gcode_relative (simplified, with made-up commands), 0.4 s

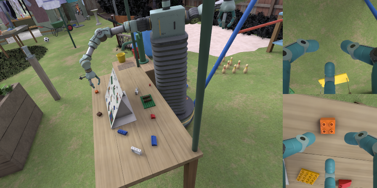R 243 -739 86, -1 1 -100, -100 5 1, 51, tips 0 -34 146, 29 17 146, -29 17 146. L 306 357 469, 0 0 -100, -88 -47 0, 40, tips 0 28 147, 24 -14 147, -24 -14 147. Base. Camera 1417 -140 802, -79 -12 -60, -2 99 -16

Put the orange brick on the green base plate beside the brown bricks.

T1 G91 G1 X-0.5 Y-0.1 Z-4.0 A-0.3 B-0.1 C-1.0 S51.2
T2 G91 G1 X-0.4 Y0.1 Z0.1 A0.0 B0.0 C0.0 S39.8
